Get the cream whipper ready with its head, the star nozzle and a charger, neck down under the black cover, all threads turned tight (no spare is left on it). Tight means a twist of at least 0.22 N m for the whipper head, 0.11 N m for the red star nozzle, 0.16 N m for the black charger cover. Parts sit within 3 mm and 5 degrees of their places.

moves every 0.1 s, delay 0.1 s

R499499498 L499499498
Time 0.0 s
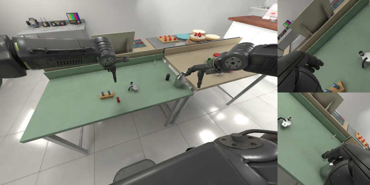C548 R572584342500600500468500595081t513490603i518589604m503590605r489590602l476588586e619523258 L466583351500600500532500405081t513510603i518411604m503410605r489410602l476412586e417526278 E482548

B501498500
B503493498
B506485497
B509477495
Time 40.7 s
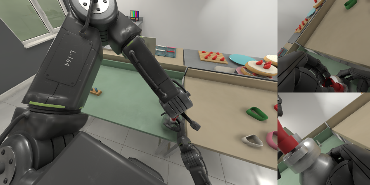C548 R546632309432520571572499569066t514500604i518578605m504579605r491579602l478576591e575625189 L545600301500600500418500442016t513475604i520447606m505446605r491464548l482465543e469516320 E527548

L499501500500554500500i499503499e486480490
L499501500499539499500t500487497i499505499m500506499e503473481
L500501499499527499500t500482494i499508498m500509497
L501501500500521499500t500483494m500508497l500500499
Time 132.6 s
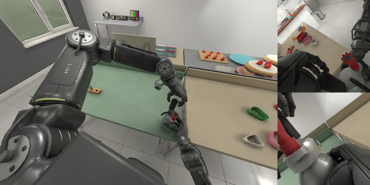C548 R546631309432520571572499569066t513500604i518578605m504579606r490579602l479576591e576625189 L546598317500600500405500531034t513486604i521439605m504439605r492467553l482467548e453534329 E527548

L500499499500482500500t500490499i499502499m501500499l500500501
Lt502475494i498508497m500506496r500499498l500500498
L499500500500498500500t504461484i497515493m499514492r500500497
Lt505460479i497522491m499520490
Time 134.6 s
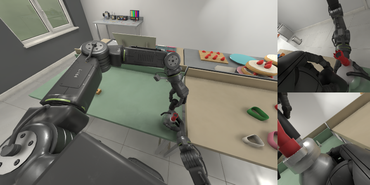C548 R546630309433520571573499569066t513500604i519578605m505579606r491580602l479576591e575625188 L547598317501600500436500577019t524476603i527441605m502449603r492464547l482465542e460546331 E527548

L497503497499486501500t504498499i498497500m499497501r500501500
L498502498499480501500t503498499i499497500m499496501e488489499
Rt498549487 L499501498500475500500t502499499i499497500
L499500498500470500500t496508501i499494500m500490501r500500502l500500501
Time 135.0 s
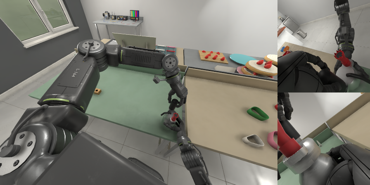C548 R546631309432520571572499569066t513500604i519578605m505579606r491580602l479576591e576625189 L546599317500600500424500565023t528477603i524437606m500446604r492465548l482466543e457543331 E527548

L499500498500467500500t490509501i498496499m501489500l500500503
L499499498500466500500t485499502i497509500m505497501r500501508l501501506e493468493
L499499499500467500500t488493501i497513500m505498501
Rt499549487m500485498 L500499498500473499500t493490500i498513500m503499500l501501504
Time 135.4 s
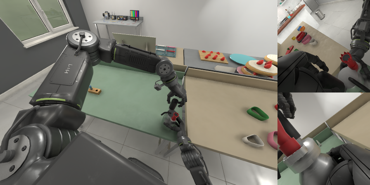C548 R546631309432520571572500569066t513500604i519578605m504579606r490580602l478576591e576625189 L546599317500600500405500531031t517481605i521438606m503437605r492466553l482467548e454533328 E527548

L500499499500483499500t498495499i499504499m501502499r500500501
Lt502477492i498512496m500512496r500500498l500500499
L501500501t506462481i497520492m499520493l500500498
Lt508456474i496525490m499521492r500500497
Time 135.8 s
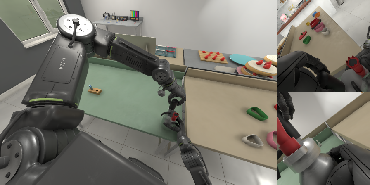C548 R546631309432520571572500569066t514500604i519578605m504579606r490579602l478576591e576625189 L546599317500600500401500512024t512478605i521442606m505441604r492466555l482467549e454528327 E527548

L501500500500501501500m499519492l501500498
L500499499500507501500t508457474i497526489m500520491r500500498
L501500500500520500500r500500498l501500498
L501500501500532500500r500500498l500500498
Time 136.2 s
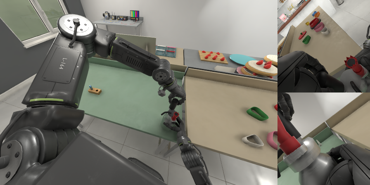C548 R546631309432520570572500570066t515500604i519578605m504579606r490579602l478576591e576625189 L546599317500600500401500516023t512477605i516441605m503442604r492466552l483467547e454531328 E527548

L501500501499539500500e506540510
L501500501499542500500i502527489m501519492r500500498l500500498
L501499499499543499500
L501499499499538499500t497458475i502528489m501516493r500499498l500499498e521521502
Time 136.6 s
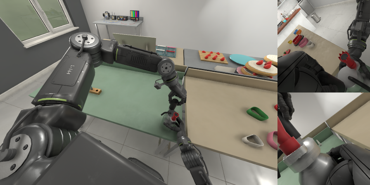C548 R546631309432520570572500570066t514500604i519578605m504579605r491579602l478576591e576625189 L546599317499600500418499557021t523476604i515441605m503445604r492466550l482467545e458544331 E527548

L500499498499525499500t492460476
L500499498t488461477i501527489m502512494
Lt487460476m502513494r499499499l500499499
Lt486460476
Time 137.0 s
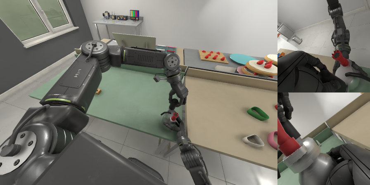C548 R545631308432520571572499569066t514500604i519578605m505579605r491579602l478576591e575625188 L547599317501600499437501578018t528474603i517441606m502446603r492466548l482466543e461546331 E527548

Li501529488m502515493
hold
Lt486460475i501529487m502515492r500499499
Li498526489
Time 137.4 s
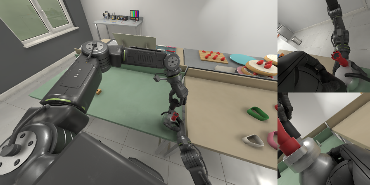C548 R546631309432520571572500569066t514500604i519578605m505579605r491579602l478576591e575625189 L547599317501600499437501578018t527474603i520442606m502446604r491465548l482465543e461546331 E527548

L500499498i496524490
hold
L500499499t488461476i500528488m503518491
Li498527489
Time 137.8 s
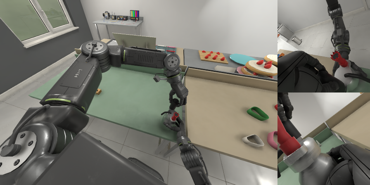C548 R546631309433520571573500569066t514500604i519578605m504579605r490579602l478576591e575625189 L547599317501600499437501577018t524474603i519442606m501444604r491464547l482465543e461546331 E527548

Rt497549487i499469497r500492501l501499500 Li497526490
Lt492463479i496521492m502517491
L500499499501501501500t494485495i495508498m501507497
L500499499500499501500t500501500i495497501m500501500
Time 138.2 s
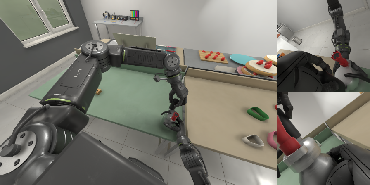C548 R546631309433520571573500569066t514500604i519578605m504579605r490579603l479576591e575625189 L547599317501600499436501577017t525473603i526445605m502444604r491464547l482465543e461546331 E527548

Rr500494500 L500499499500497501500t500502500i497497500m500499500
Rt499543492i498474499m500488499 L500498498500494500500t499502500i498498500m500498500
R501502498t497519500i499489501m500495500r500498500 L500498498500492500500t499501500i499498500m500497500
R502502498t500499500i500501500m500501500r500500501l500501500 L499497498500490500500t498504500i499496500m500495500
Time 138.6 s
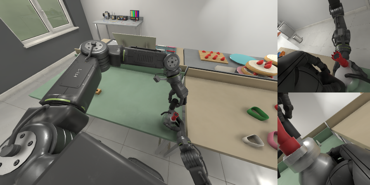C548 R546631309432520571572500569066t514500604i519578605m505579605r491579603l479576591e575625189 L546599316500600500433500574023t526477604i522440606m501442604r491464547l482465543e460545331 E527548

Rr500501500 L499495499500489500500t492512501i499491500m502489501r500500501l501502502
R501501498t500499500i500502500m500502500r500502500l500503499 L499490499500489500500t489520500i499487500m502484501r500502505l500501504
Rt499500500i500503500m500503500r500503500l500503499 L500480499500489500500t488520500i499487500m503484501r500501504
R500498498t499497500i500505500m500505500r500505500l500505498 L500468499500490500500t494511500i499492500m502491500r500502504l500500502e493477496
